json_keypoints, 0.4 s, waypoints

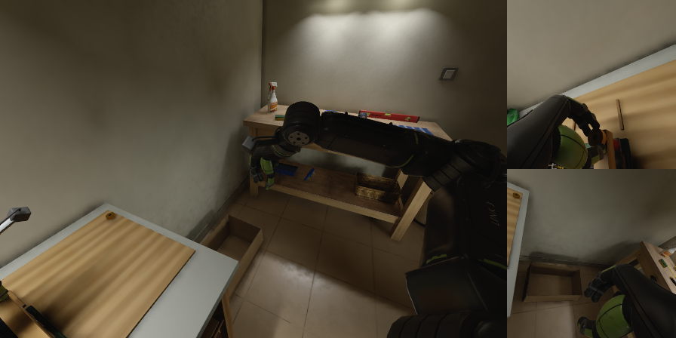R 467 -285 262, -1 0 -100, 100 0 -1, 30, tips 15 24 124, 24 69 125, 6 69 125, -10 40 66, -21 39 59. L 559 345 123, 0 -1 -100, -54 -84 1, 20, tips 19 -29 124, 24 -65 125, 6 -63 124, -10 -43 56, -22 -42 51. Base. Camera 100 -46 585, 73 -42 -54, -50 -87 0
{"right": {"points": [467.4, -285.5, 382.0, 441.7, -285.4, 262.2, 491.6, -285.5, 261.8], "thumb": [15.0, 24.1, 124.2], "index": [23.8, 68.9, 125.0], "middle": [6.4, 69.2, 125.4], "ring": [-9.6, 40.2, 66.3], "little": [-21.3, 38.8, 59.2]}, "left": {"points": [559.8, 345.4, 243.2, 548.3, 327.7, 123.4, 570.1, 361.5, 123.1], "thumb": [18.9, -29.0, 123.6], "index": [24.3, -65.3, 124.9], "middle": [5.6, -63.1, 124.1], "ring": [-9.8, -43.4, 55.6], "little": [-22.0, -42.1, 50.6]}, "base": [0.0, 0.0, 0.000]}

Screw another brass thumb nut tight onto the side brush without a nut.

{"right": {"points": [467.5, -285.0, 382.1, 441.7, -285.1, 262.2, 491.8, -285.1, 261.9], "thumb": [15.5, 24.6, 124.1], "index": [23.7, 69.0, 125.0], "middle": [6.4, 69.3, 125.3], "ring": [-9.7, 40.2, 66.5], "little": [-21.1, 38.7, 59.2]}, "left": {"points": [561.0, 346.6, 242.4, 548.5, 339.7, 122.6, 571.3, 350.7, 122.3], "thumb": [12.9, -55.0, 113.6], "index": [22.0, -51.4, 120.7], "middle": [5.6, -54.1, 120.1], "ring": [-9.9, -43.7, 55.4], "little": [-21.7, -42.1, 50.5]}, "base": [0.0, -0.1, 0.000]}
